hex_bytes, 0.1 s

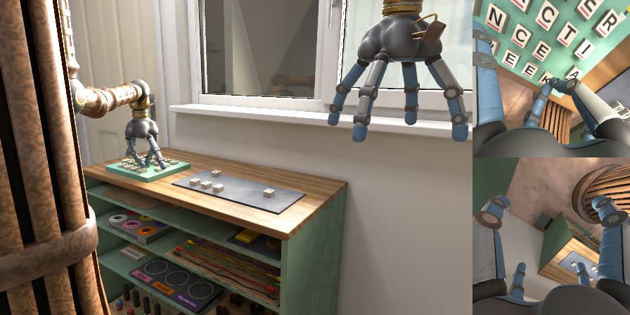R 274 99 579, 0 100 0, -69 0 73, 195, tips 0 -110 179, 109 0 179, 0 109 179, -109 0 179. L -371 356 1242, 0 100 0, 71 0 70, 0, tips 0 7 179, 139 0 163, 0 -9 180, -139 0 163. Base. Camera 419, 0 26 96, 100 1 0

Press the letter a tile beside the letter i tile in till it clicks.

8027FB80180080080000080080080080080080080080080080080080079D8997FD800800800FFF800800800800800800800800800800800800800800800
